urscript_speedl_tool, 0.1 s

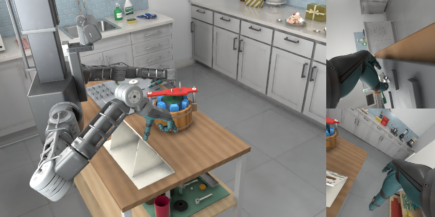R -47 690 980, 0 100 0, 94 0 35, 72, tips 15 -12 123, 16 105 124, 7 44 75, -10 40 66. L -139 1006 2033, -83 54 12, -14 0 -99, 32, tips 17 -15 124, 15 -80 126, 6 -43 74, -10 -40 66. Base. Camera 1035, -3 51 86, 100 6 0

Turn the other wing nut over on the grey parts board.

speedl(in_tool([0.000, 0.000, 0.000, 0.00, 0.00, 0.00]), a=5) # right
rq_move(65) # right
set_thumb([0.000, 0.000, 0.000]) # right
set_index([0.000, 0.000, 0.000]) # right
set_middle([0.000, 0.000, 0.000]) # right
set_ring([0.000, 0.000, 0.000]) # right
speedl(in_tool([0.025, 0.014, 0.012, -0.03, 0.04, -0.01]), a=5) # left
rq_move(166) # left
set_thumb([-0.013, 0.011, 0.003]) # left
set_index([0.000, 0.000, 0.000]) # left
set_middle([0.000, 0.000, 0.000]) # left
set_ring([0.000, 0.000, 0.000]) # left
set_base([0.000, 0.000, 0.00])
